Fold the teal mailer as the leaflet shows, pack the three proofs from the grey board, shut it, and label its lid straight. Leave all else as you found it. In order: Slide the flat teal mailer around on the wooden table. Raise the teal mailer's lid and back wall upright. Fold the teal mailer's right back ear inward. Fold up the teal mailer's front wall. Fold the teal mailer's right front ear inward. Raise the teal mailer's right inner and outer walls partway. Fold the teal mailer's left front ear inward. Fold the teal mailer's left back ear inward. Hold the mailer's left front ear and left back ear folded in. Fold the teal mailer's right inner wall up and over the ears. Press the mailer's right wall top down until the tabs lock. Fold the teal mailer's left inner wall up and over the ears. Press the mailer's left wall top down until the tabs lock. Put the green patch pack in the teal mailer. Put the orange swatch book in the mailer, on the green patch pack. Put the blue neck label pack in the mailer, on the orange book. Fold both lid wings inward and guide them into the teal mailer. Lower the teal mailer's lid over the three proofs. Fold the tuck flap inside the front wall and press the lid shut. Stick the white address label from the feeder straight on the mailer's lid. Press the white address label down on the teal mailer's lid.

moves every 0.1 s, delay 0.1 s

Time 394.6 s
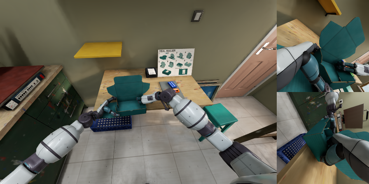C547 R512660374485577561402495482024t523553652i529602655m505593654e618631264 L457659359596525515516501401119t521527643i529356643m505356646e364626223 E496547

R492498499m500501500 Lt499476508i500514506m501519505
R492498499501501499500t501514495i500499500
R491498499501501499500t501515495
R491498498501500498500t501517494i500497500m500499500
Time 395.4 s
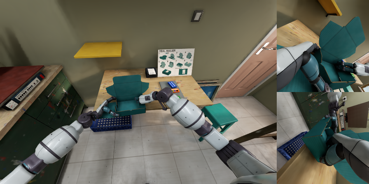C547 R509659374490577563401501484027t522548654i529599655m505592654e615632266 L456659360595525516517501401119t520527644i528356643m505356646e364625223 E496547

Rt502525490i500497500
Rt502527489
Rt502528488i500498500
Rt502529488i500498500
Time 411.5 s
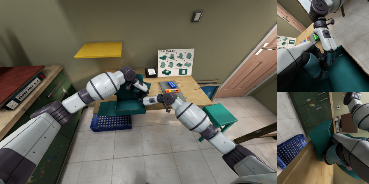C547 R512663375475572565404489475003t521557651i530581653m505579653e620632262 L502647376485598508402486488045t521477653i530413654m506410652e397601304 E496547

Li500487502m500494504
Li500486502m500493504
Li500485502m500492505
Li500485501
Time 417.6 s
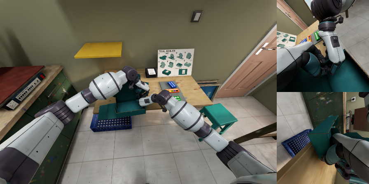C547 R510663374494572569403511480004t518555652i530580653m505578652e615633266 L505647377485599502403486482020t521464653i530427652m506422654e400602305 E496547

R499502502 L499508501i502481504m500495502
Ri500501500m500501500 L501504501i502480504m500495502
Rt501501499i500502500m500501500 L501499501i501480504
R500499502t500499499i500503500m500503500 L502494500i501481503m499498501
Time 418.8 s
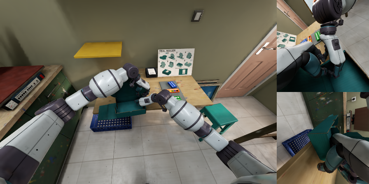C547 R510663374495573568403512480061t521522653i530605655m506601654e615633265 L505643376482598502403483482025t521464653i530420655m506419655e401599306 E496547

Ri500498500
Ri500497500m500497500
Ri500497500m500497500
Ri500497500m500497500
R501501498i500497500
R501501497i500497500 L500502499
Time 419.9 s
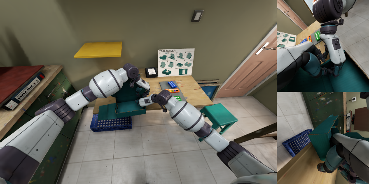C547 R510663373495573568403512480055t521521653i530597655m506595654e616633265 L505643375482598502403483482024t521464653i530420655m506420655e401600306 E496547

Rt500504500i500495500m500496500 L482488492500499499500t500507500i500494500m500494500
R500499499t500505499i500496499m500499500 L468480485501499497500t500510501i500491500m500491500
R498495498498500502500t500499500i500499500 L457481481502499496500t500508500i500492500m500492500
R497490497495501504500t500501500i500498500m500498500 L451488479502498494500e450497466
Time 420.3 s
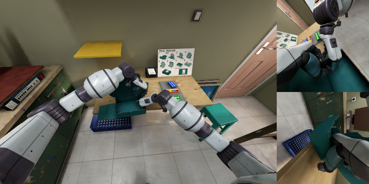C547 R510663373495573568403511480048t521524653i530592655m506592654e615632264 L498639372484599502403485481036t521470653i530414655m506414655e393598302 E496547

R497483497492501505500t501510499i500493499m500496499 L449495478502497491500t500502500m500498500e446499456
R498478498490501505500t500499500i500499500m500500501 L448502478503497489500
R499476497486501503500t500499500m500500501 L447506478504497487500
R498475495484501500500i500503501 L447508477505496486500
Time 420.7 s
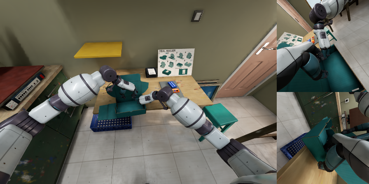C547 R509656371490579560402503481040t522529653i530588654m506591654e616631268 L477636363496600507403497477046t521475653i530409655m506409655e371598284 E496547

R495474495483501498500m500499500 L447508477505496486500
R489478494481502497500 L447509476505496486500
R477484494481503497500 L447509477505496486500
R468492494482505497500 L450511477505496486500
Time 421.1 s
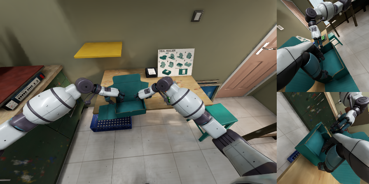C547 R507646368492592539402499482046t521525653i530591655m506591655e612626280 L456638354515598516406519472046t521475653i530409655m506409655e351596255 E496547

R469501496486505497500 L457511479505496486500e474478446
R474507497489505498500 L464512480505496487500e481480454
R482512499493504500500 L470512483505496488500
R490516500496503501500 L477514483504496488500
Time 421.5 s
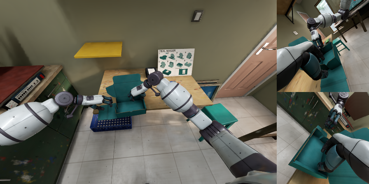C547 R496646365498598519401500489046t521525653i530591655m506591655e600626290 L438642345533591525413539469046t521475653i530409655m506409655e340588231 E496547

R495518501497503501500 L480515484504496488500
R496518501498502501500 L480515484505496489500
R496519501498502501500 L480515484505497489500
R497520501498503501500 L479515484504497488500e509518467
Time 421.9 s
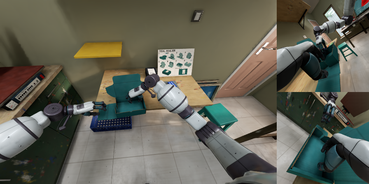C547 R492653365497599514400498493046t521525653i530591655m506591655e596629289 L428647338545583533423555468046t521475653i530409655m506409655e339591215 E496547

R497521502499503501500 L478518483505496486500e515526464
R497524502499502501500 L475522482507495485500e530545457
R497524501498502501500 L474531481507494483500e542558457
R497518501 L476537483507494483500e546556468
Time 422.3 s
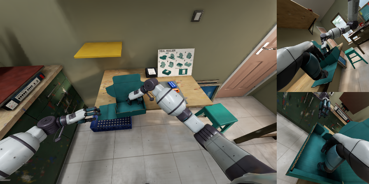C547 R490663366496599511400497497046t521525653i530591655m506591655e594632286 L419653331558569542437571470046t521475653i530409655m506409655e346603199 E496547

R498513501 L483544488507494483500e548554483
R500513501 L489548494506495483500e550552497
Rt500502501 L498552501505496485500e556554508
R501513501 L506550509504496489500e563554516
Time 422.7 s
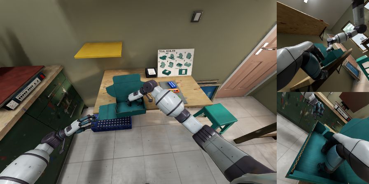C547 R489666367497599510400497498047t521524653i530591655m506591655e593633287 L411670326569548554459588474046t521475653i530409655m506409655e366626192 E496547

Rt501503501 L514545514502497494500e560547521
L519536518500499497500e551536524
L518521517499500500500e534522519
L513504514499501502500e517510509
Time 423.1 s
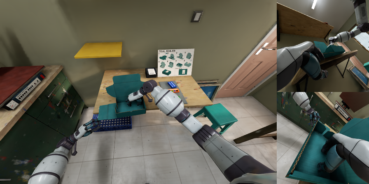C547 R489666367498599510400498498046t521524653i530591655m506591655e593633287 L415687330572537559471593477046t521475653i530409655m506409655e390645200 E496547

Rt501503500i500499499 L504487509497502504500
L498475504495503506500
L495466504495505507500
L495464505494508508500
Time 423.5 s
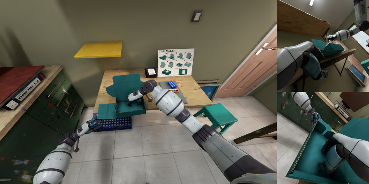C547 R490666367498599510400498498045t521525653i530591654m506591655e593633287 L418684333572543555466590474046t521475653i530409655m506409655e391645200 E496547

L497465509494511509500e459475511
Rt502502501i500500501 L499466513495513509500e458473522
L502467517495513509500
L506468520495512509500
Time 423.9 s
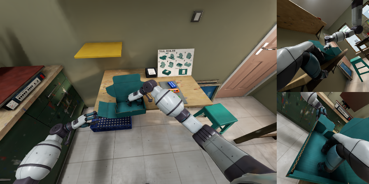C547 R490666367498599511400499498045t521525653i530590654m506591655e593633287 L417669336572556540451583474045t521475653i530409655m506410655e375635204 E496547

L509470523496511509500
L511473525497511508500
Ri500501500 L513476527497510508500e486483542
L515478527497509509500
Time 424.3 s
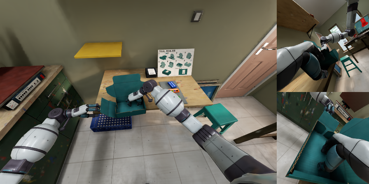C547 R490665367498599510400498498045t521525654i530590655m506591655e593633287 L421656344570567525436574479045t521475653i530409655m506410654e365627220 E496547

Ri500502500 L518479527498507510500
L521481526498506510500
Rt501503500 L525483523499503510500m500499500
L528485519501499511500
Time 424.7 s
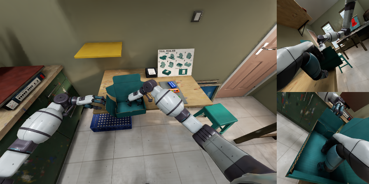C547 R490665367498599511400499498045t521525654i530590655m506591655e593632287 L428647354562577514425564484045t521475653i530409655m506410654e362621237 E496547

L531489514504497512500e495490512
L532491510506496513500
Rt501502499 L531495507506495515500m500498500
L529498505507495516500
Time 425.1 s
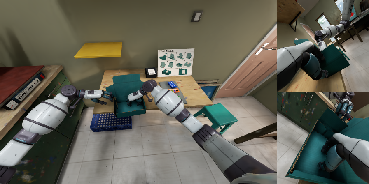C547 R490665367498599510400499498045t522526654i530591655m506591655e593632287 L441642360547586519415550484045t521475653i530409655m506410654e360617244 E496547

L524500504508495516500
L520503503508496516500m501500500
L517506503509497516500i500495501m500501500
Rt501503501 L516509503509497516500
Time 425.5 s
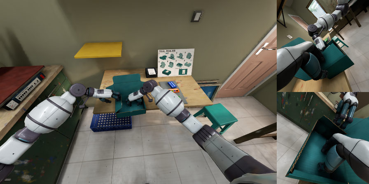C547 R490666367498599510400498498046t521525653i530591654m506591655e593633287 L450642362523593530406529482044t521475653i530413654m506408654e358613248 E496547

L513513503510497515500i500494501
L511517504511498514500
L507522503512499511500i500495500
Ri501500500 L504526503514499508500
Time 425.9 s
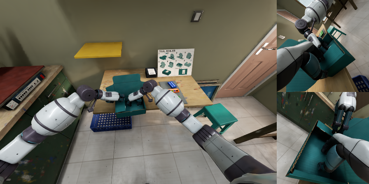C547 R490666367498599510400498498045t521525653i530591655m506591655e593633287 L455647363500590544402510481046t521475653i530409655m506409654e360614250 E496547

L499527502516499507500i500498500
L494527501516499506500
L493520501511500504500i500502500
L496511502i500503500
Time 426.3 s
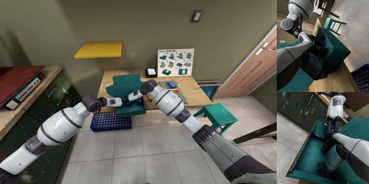C547 R490665367498599510400498498045t521525653i530591655m506591655e593633287 L455656364491577563402503481048t521475653i530405655m506409654e362620242 E496547

Li500504500
hold
Li500504500
Ri499500500
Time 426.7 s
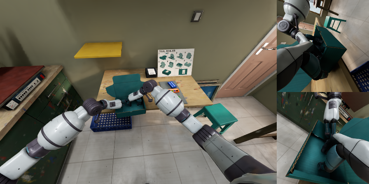C547 R490665367498599510400498498045t521525653i530591655m506591655e593633287 L454658364490575566402503482047t521475653i529407655m506409654e362621240 E496547

Li501504500
hold
Li500504499
Li500504499
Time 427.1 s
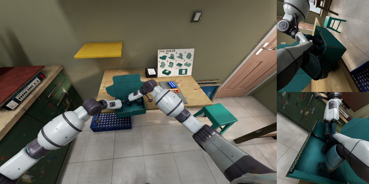C547 R490665367498599510400498498045t521525653i530591655m506591655e593633287 L454658364490575566402503482046t521475653i530408655m506409654e362621240 E496547

hold
L498504502t500497500i500502500m500502500
Ri500499501 L495508502498500501500t500495500i500501500m500505500
L493510502497500502500t500495500
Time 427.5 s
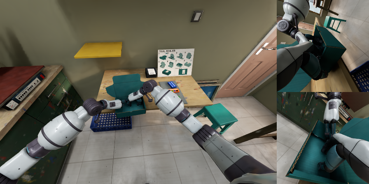C547 R490665367498599510400498498045t521525653i530591655m506591655e593633287 L454659364490575566402502482044t521474653i530409655m506410654e362621240 E496547

Ri500499500 L494510503t500495500m500505500
L496508503t500496500m500505500
L497505502499500500500t500496500m500505500
L497504502t500496500m500499500
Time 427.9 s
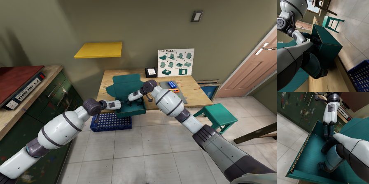C547 R490665367498599510400498498045t521525653i530590655m506591655e593633287 L452662364489576564402501482036t521469653i530408655m506415654e362620240 E496547

Lt500496500
L498504502t500496500
Ri501500500 L498504501t500496500
L498504501t500496500
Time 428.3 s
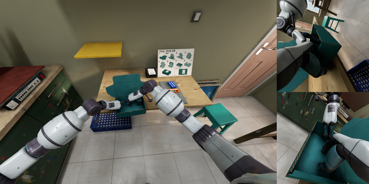C547 R490665367498599510400498498045t521525653i530590655m506591655e593633287 L451662364489576564402501482032t522464653i530409655m506414654e361620240 E496547

L498503502500501499500t500496500i500501500
L497504502t500496500i500501500
Lt500496500
Rt501502500 L497503501499501499500t499496500i500501500m500501500
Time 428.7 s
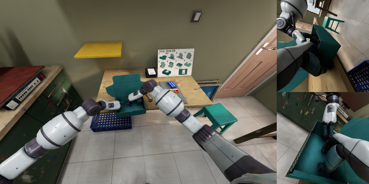C547 R489665367498599511400498499045t521525653i530591655m506591655e593633287 L451663364490576564402502483028t522459653i530408655m506413655e361619239 E496547

Lt499496500m500501500
L496502502500501499500t500496500
Ri499500500 L496502501500501498500t500496500m500501500
L497501501500502498500t500496500i500502500
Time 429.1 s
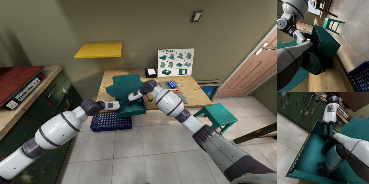C547 R489665367498599510400498499045t522525653i530591655m506591655e593633287 L450663364493576564401504484025t521454653i530406655m505411655e359618239 E496547

L497501502500502498500t500496500i500502500
L497500502500502498500t500496499
L497499501500502498500t501491496i500509498m501506498
L498499501500502497500t502479490i500518496m501511496
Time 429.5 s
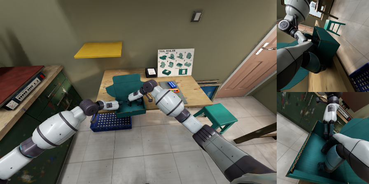C547 R490665367498599510400498498045t521525653i530591655m506591655e593633287 L450662364497576565401507487022t522450653i530405655m505410655e358616239 E496547

L498500501500502497500t504469484i500526493m501515494
L498499501500501497500m500514495
L499498501500501497500i499524494
L499497500500502497500t503472486i499520495
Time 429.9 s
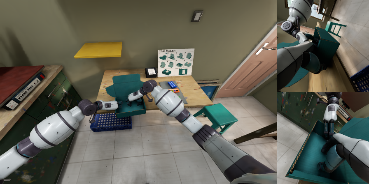C547 R490665367498599510400498498045t522525653i530590655m506591655e593633287 L449662364501576565401511489010t523445651i530414653m506416653e356613239 E496547

Ri500501500 L501496500t503473487i499512497m500508498
L501496501501502498500
Li500512497m500509498
Ri500502500 Lt503473487i500513496m501510497
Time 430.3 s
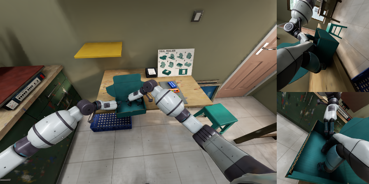C547 R490665367497599510400497498046t522524653i530590654m506591655e593633287 L448662364504576565401513491004t523442650i530418653m506418653e354611239 E496547

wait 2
Lt503473486i499514496m500511496
R500514500t500503501
R500511500i500499501m500497500 L503499501
R500502500t500506500i500496501m500493500 L503501500502498500500
R502491500500499501500t500507500i500492501m500494500 L503502500503497500500
R505476499499498499500t500507499i500495500m500494500 L503502500504496500500
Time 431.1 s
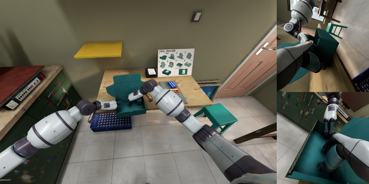C547 R490665366498599510400498498042t521526654i529589655m506588655e593632286 L449662364504575566401513491003t522442651i530419653m506418654e355612238 E496547

R508464498499496497500t500505500i500494500m500495500e502487514 L501502501504496501500t503475487
R507463498498495495500t500503499i500496499m500499499 L500504503
R503467503497496493500t501516496i500487497m500495498 L499504508501499501500t502478490i500511497m500509497
R494476511497499494500t500501500i500499500m500499500 L497503515501501500500t501483492i500508498m500508497
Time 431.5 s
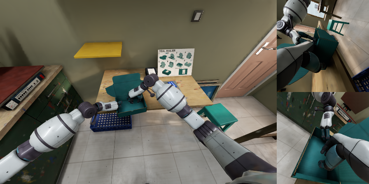C547 R492652366501600509400502493028t522533653i530582655m506582655e594628292 L449662365500572570402512487003t522442651i529418653m506418654e357615236 E496547

R485484515498501495500t500504499i500497499m500498500 L497504519500503500500t502480491i500510497m501509497
R480488517499502495500t501512497i500493498m500495499 L495502523500503500500t501482492i500509498
R479488518499502496500t499497501i500503501m500500501 L496502525500503500500
R479490518499502496500t499494502 L496502525500503500500t502479490i500512497m500510496
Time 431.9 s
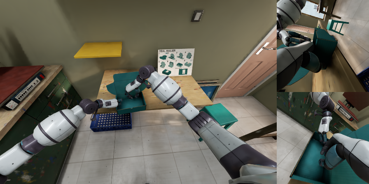C547 R488643371510599506401510493015t522542651i530575653m506579654e587621302 L448663372502571570401512490004t522442651i530418653m506418654e357613242 E496547

R478490518500502496500m500503501 L496502525500503500500t502475487i500515495m500512495
R476491519500502497500 L496502525500503500500t503474487i500516495
R472494519500501497500 L497502523500503500500m500513495
R464498518500501498500 L497502519500502500500
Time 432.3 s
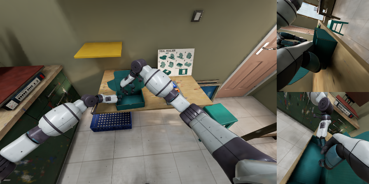C547 R479639379515599505401516496023t521536653i530580655m506580655e575616311 L446663383505571570401512495003t522442651i530418653m506418654e359612251 E496547

R457502517 L496502515500502500500
R455506516 L498502508
R459509514
R470513510 L500502501
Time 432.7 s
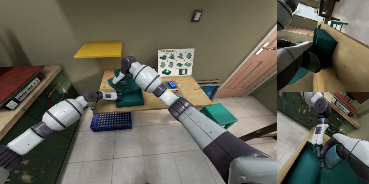C547 R462639386518598504402518497024t521536653i530580655m506580654e558610318 L445663389507572569401512498003t522441651i530418653m505418654e362612256 E496547

R482515506
R493510502
hold
hold
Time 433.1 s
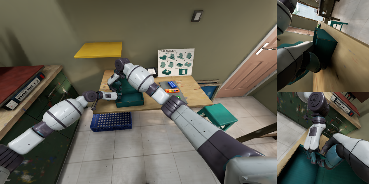C547 R453643389518598504402518497024t521536653i530580655m506580654e550609319 L445663389507572569401512498003t522441651i530418653m505418654e362612256 E496547

R500500501
R500501501500498500500
R502503503498495500500 L500503500
R504505503497492500500 L500504500
